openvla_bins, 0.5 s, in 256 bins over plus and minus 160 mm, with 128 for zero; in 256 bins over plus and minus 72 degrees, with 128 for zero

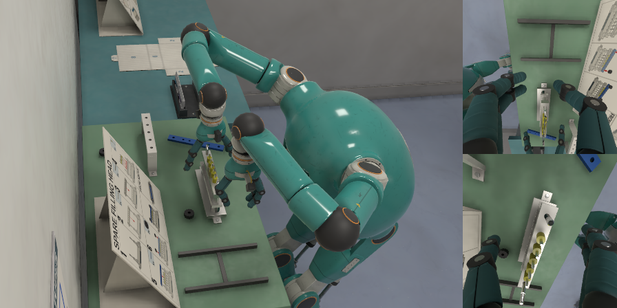R -66 12 1653, -7 72 69, 84 -32 43, 126, tips 0 -74 146, 12 73 147, -12 72 148. L 18 118 1413, -8 75 65, -98 6 -20, 42, tips 0 30 146, 12 -29 147, -12 -29 147. Base. Camera 1202, 8 -75 -65

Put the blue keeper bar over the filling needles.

126 96 124 128 118 119 196 128 142 128 128 112 128 128 112 128 128 128 128 128 128 128 85 128 128 128 128 128 128 128 128 128 128 128 128
